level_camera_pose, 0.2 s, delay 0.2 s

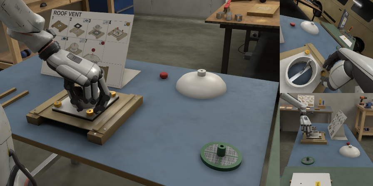R -178 447 765, 0 100 0, 99 0 -11, 34, tips 21 39 177, 33 94 178, 9 94 178, -14 58 94, -31 55 84. Base. Camera 526, -2 47 88, 100 4 0
R456612441500600500599500489034t500500500i500500500m500500500r500500500l500500500 B500500500

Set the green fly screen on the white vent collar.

R456612441500600500599500489073t501460502i492544501m499468449
